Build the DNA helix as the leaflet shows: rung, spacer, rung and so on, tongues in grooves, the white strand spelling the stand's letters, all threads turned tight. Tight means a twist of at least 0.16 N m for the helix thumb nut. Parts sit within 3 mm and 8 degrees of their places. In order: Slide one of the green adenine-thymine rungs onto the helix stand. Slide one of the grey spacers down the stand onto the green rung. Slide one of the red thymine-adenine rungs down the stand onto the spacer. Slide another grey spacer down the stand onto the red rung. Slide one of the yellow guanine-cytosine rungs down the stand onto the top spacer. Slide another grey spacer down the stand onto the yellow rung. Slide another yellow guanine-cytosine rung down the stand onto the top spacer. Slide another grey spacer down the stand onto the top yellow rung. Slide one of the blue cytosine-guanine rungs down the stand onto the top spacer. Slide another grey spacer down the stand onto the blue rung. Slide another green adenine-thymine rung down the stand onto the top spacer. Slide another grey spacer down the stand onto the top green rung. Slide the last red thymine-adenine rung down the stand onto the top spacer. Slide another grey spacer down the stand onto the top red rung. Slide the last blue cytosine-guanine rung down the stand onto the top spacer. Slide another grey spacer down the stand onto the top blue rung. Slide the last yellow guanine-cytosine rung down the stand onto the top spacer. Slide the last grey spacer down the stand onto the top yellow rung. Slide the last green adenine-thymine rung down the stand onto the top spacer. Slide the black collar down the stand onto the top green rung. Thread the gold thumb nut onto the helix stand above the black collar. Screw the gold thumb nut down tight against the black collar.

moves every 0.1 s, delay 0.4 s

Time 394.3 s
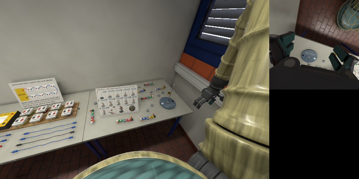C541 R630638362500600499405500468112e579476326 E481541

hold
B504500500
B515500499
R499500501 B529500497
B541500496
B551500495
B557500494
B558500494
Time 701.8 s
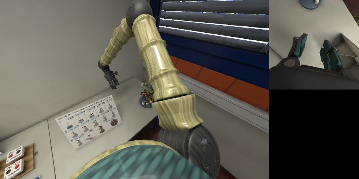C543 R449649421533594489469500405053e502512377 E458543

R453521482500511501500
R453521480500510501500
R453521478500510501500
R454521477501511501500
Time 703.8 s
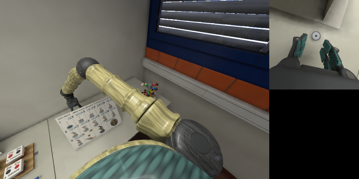C543 R364694372519594471416501446053e439563356 E458543

hold
R501500498500501500500
R503502494500504500500
R506505491500507500500
R507506489500509500500
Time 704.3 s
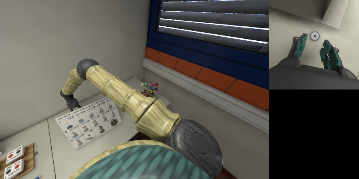C543 R363694372519594471416500446053e439563355 E458543

R507506488500509500500
R507506488500509500500
R506507489500509500500
R506510490500508500500
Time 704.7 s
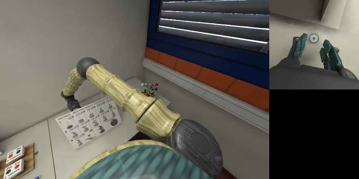C543 R365696369516594470411501454053e440561356 E458543

R505514492500506500500
R503513496
R501510498500501500500
R500506500
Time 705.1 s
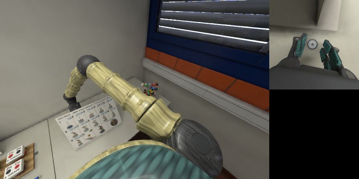C543 R368700364512594468406501466053e441559356 E458543

R500504500
hold
hold
hold
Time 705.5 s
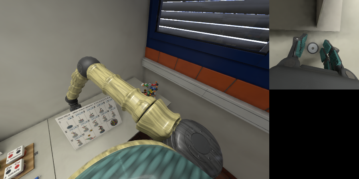C543 R369704363511594468405501469053e440562356 E458543

R500500499500500500460
R500500499500500500460
R500500500500500500460
R500499500500500500462
hold
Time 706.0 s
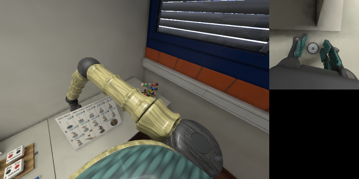C543 R369705363511594468405501469053e440562356 E458543

hold
hold
R500494500
R500487500
R501475501
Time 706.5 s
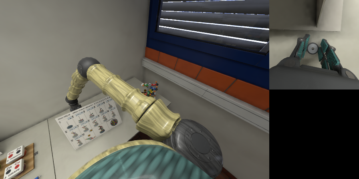C543 R369705363511594468405501469038e440562356 E458543

R504465503500498500500
R510457510500495500500
R518456516499493500500e520466510
R526457523499492500500e525467514
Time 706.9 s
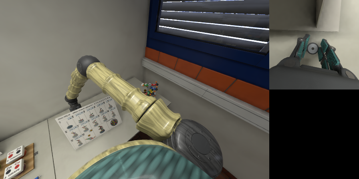C543 R369699363511594468405501469038e441557356 E458543

R531462527500491499500e527470514
R534465527500491499500e528471513
R536467527500492499500
R538469527500492499500
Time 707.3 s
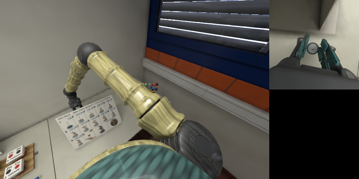C543 R375683368513594469408500462038e446545358 E458543

R540472527500491499500
R542473527500491499500
R542474526499492499500
R543475525500492499500e535479510
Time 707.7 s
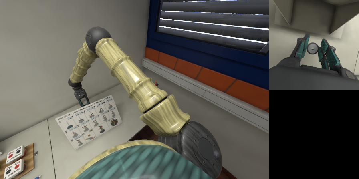C543 R390668380517594471413500450038e459531364 E458543

R545476524500491499500
R546476524500491499500
R546478523500492499500
R547479522500492499500
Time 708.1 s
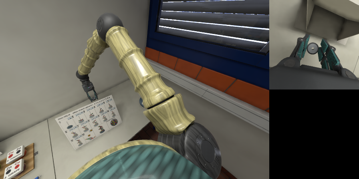C543 R410655392521594473421500439038e477518369 E458543

R547479520500491500500e538483505
R549480520500491499500e540483504
R550482519500492499500e538485502
R550483518500492499500e538485500
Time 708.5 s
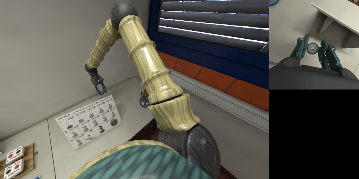C543 R428647401524594476428500430038e488511371 E458543

R550483516500491499500e539485499
R551483515501491499500e540486498
R552484514501492499500
R553485513500492499500
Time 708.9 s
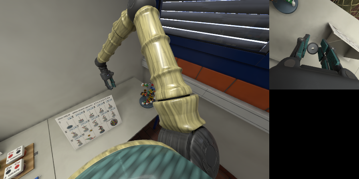C543 R452638410527594479439499421038e510502372 E458543

R553486512500492499500
R554488511500492499500e542491493
R554489509500491499500e544493493
R555490508500491499500e543493491
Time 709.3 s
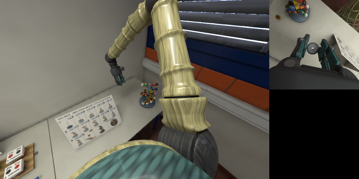C543 R474631416529594483450500414038e528496371 E458543

R555491507500492499500e541493489
R555492505500492499500e541494488
R555494503501492499500e541495486
R555497501501492499500e540496485
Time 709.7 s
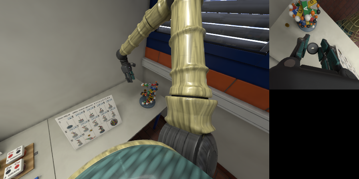C543 R498626420531594487461500408038e548492367 E458543

R555500500500492499500e537498486
R547503499500493499500e531500488
R537507498500495499500e523501491
R525508498e512502496
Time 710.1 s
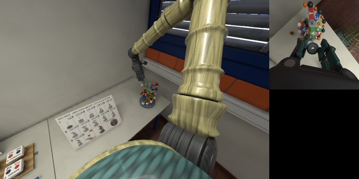C543 R521624421532594491473500404038e567490361 E458543

R515508499e506502500
R507507499e502502502
R503505499e500502501
R501502499e500501500
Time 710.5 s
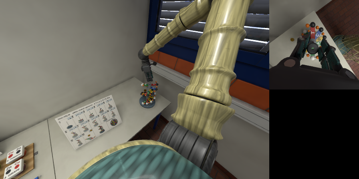C543 R538627421533594493480500402038e578491357 E458543

R501500499e501500500
R500500499
hold
hold
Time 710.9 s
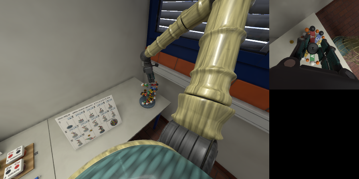C543 R540629420533594493480500402038e579492358 E458543

hold
hold
hold
hold
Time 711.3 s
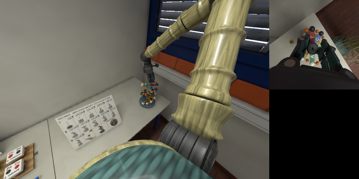C543 R541630420533594493480500402038e579492358 E458543

R499500499
R497501498
R497503498
R498504499
R499505499
R499505499
R500505500
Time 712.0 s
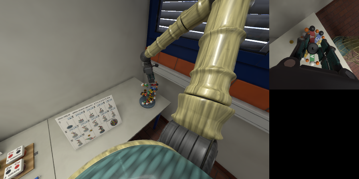C543 R540630420533594493480500402038e578492358 E458543

R500505500
hold
R499500499
hold
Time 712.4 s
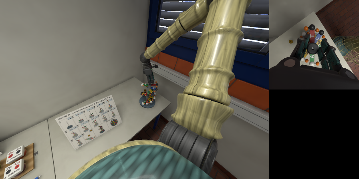C543 R540632420533594493480500402038e577493360 E458543

hold
hold
hold
R500503499e501503502
R499506499e500505504
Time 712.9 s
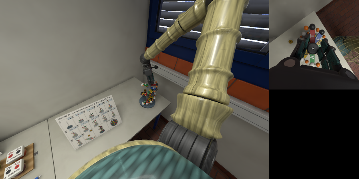C543 R540634420533594493480500402038e577493360 E458543

R499508500e499505505
R499509500500499500500e498504505
R500508499e498504504
R500509499e499504504
R500508500e500504503
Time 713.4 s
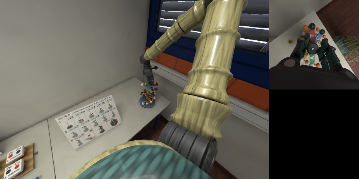C543 R539636420533594493480500402038e577495362 E458543

R500503499e500502501
Re499501501
R500502499
hold
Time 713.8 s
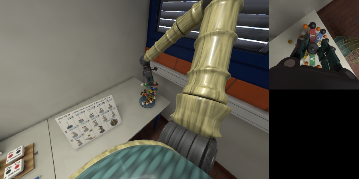C543 R540638420533594493480499402038e576496362 E458543

hold
hold
R500500500
hold
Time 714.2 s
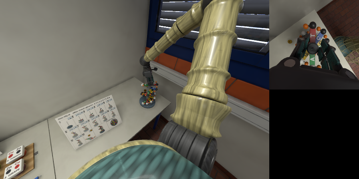C543 R540638420533594493480500402038e576496363 E458543

hold
hold
hold
hold
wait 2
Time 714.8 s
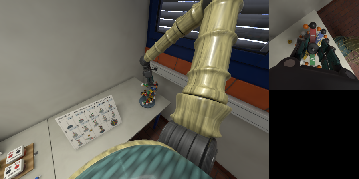C543 R540638420533594493480500402038e576496363 E458543

hold
R500499499500500500513
hold
R499500500
R499500500
R498495500
R495488499
R491479500
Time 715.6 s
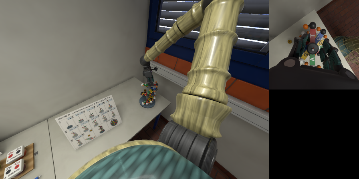C543 R540638420533594493480500402051e576496363 E458543

R487469501501502500500e499488489
R478466506501505501500e497491492
R467471513500508503500e490496501
R460482521500510504495e482503511
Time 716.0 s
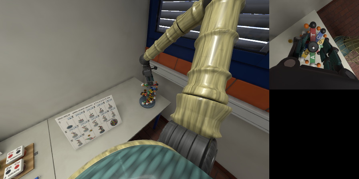C543 R538633420533594493481500402051e575493361 E458543

R457493527501511504500e477509517
R462506531502511504500e476516522
R469518534502511505500
R478529534502511505500
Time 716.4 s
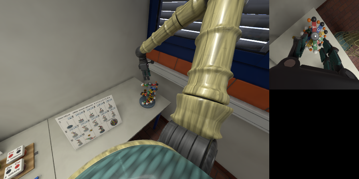C543 R525621426529595491470500405049e571491361 E458543

R488537533503510505500
R497542531503511505500
R504544527503511505500e500533522
R510544524504511505500e505533519
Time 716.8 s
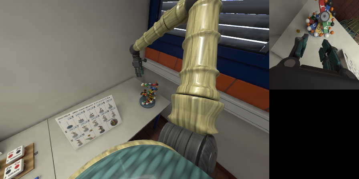C543 R511628440522597489455500411046e561500372 E458543

R515545522504511505500e507531516
R517546520504511504500e507531515
R519545518504510504500e508530513
R521546516504511504500e509530512
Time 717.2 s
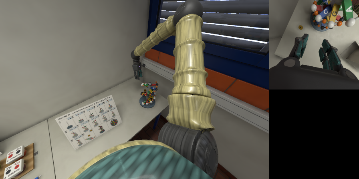C543 R512644451515598489442500418046e558510379 E458543

R523545514505511503500e510530511
R524545513505511503500e510530510
R525546511505511503500
R524542510504510503500
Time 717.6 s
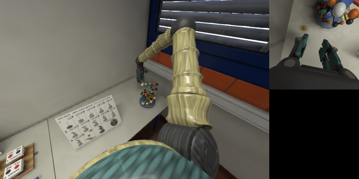C543 R520666460507599492428499430046e561527387 E458543

R521537507504509503500
R516529504504506502500
R511521500502503501500
R506513499
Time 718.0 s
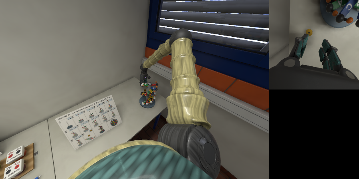C543 R530685466502600497418500442046e564540391 E458543

R503506498501501500500
R500501498
R499499498
hold
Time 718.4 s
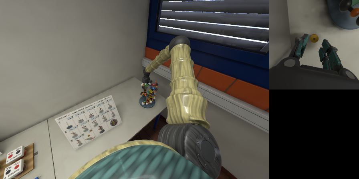C543 R535695466500600499415499447046e565547392 E458543

hold
hold
hold
R500508498500499500500
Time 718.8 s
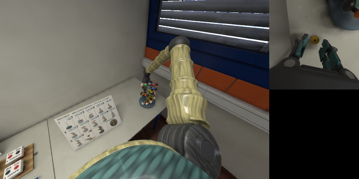C543 R534696466500600500415500448046e564546392 E458543

R499516498500498500500
R499519499500498500500
R500518499
R501515499e501512502
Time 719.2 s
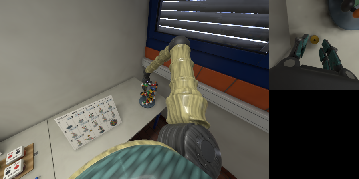C543 R535696466500600500415500448046e565546392 E458543

R501510500
R500505499
R498501499
R498500498
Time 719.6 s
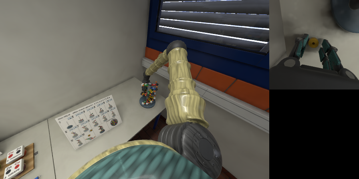C543 R535705466500600500416500446046e564554395 E458543

hold
hold
hold
hold
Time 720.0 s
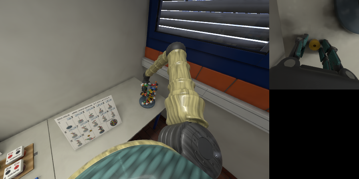C543 R535707465500600500416500446046e563555394 E458543

hold
R500499500500500500460
R500500500500500500460
R501500500500500500460
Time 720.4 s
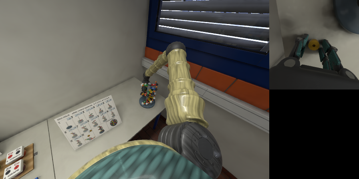C543 R534706465500600500416500446046e563554394 E458543

R501501500500500500468
hold
hold
hold
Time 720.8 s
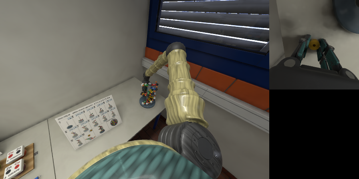C543 R535706466500600500416500446031e564555395 E458543

hold
R500495499
R500487499
R498474499500498500500
R495463498500495500500
R485455495500489499500
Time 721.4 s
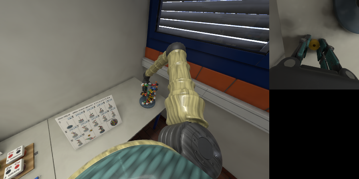C543 R535706466500600500416500446031e564555395 E458543

R476451493500484499500e503470491
R466452491500482499500e501474492
R462456488499481499500
R459458487500480499500
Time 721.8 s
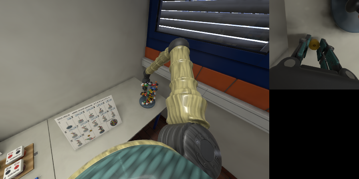C543 R533695465499600500419500441031e565544391 E458543

R459460486500481500500
R460460484500481500500
R462461482500481500500e500485493
R465461481499481500500e502486493
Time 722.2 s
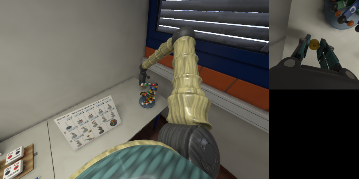C543 R518675461500600500438500421031e562530386 E458543

R469461480499481500500e503484491
R476460478499481500500e506480488
R483460475499481500500e511479486
R493458470500481500500e520478482
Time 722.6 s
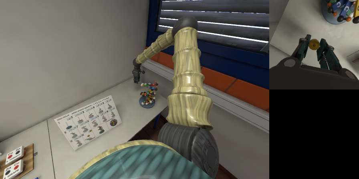C543 R504660456500600501460501408031e561523384 E458543

R503458465500481500500e530479478
R517463463499482500500e541485476
R530470465499482499500e549491474
R541480470499481499500e551495473
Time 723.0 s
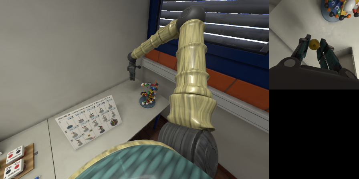C543 R493641445500600501491500400031e567511377 E458543

R546488474499481499500e540489470
R541494479499485499500e528487473
R533497483499488499500e516485477
R529499484499488499500e497472477
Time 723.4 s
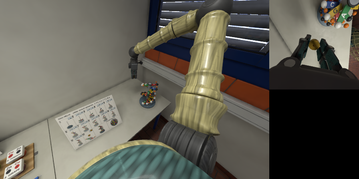C543 R502626431499600501520501402031e588506366 E458543

R530502485500488499500e478460476
R531504487501489499500e472462479
R525507490500492499500e476474487
R516509494500496499500e482487497
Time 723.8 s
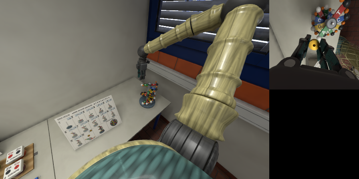C543 R518624422499600500541500409031e593497353 E458543

R510509498e485493501
R507508501e488495501
R504505501e489496501
Re489495500
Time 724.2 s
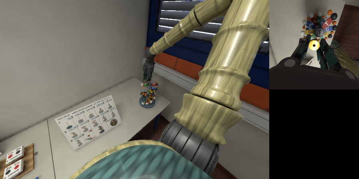C543 R529625418499600500553501415031e586486348 E458543

R497498497e488495500
R497499497e489496500
R498500499e490497501
R500501500e491497501
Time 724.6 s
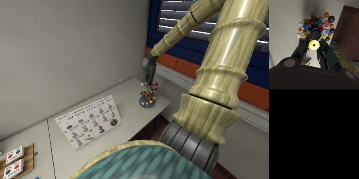C543 R533629417500600500554500416031e578483348 E458543

Re490497501
Re490496500
R499499499
hold
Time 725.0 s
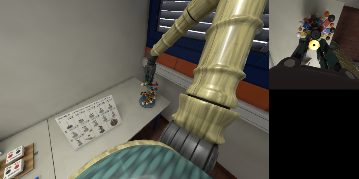C543 R533629418500600500554500416031e575481349 E458543

R499499498
hold
hold
hold
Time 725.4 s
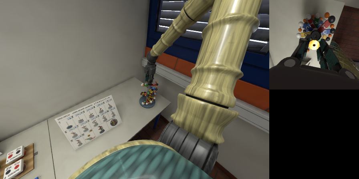C543 R533630417500600500554500416031e571480348 E458543

hold
hold
hold
R499498499
